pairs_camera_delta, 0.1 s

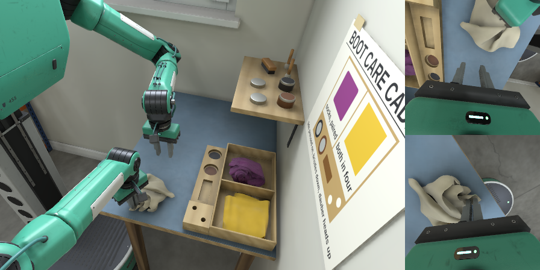R -232 229 797, -6 75 66, -64 48 -60, 5. L -132 61 831, -1 75 66, -97 -15 17, 34. Base. Camera 731, 7 -74 -66

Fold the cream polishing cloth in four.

R: position x=+0 y=+2 z=+2 rotation rx=-0.1 ry=-0.3 rz=+0.3 grip=-4 | L: position x=+0 y=+0 z=+0 | base forward=+0 left=+0 turn_left=+0.0
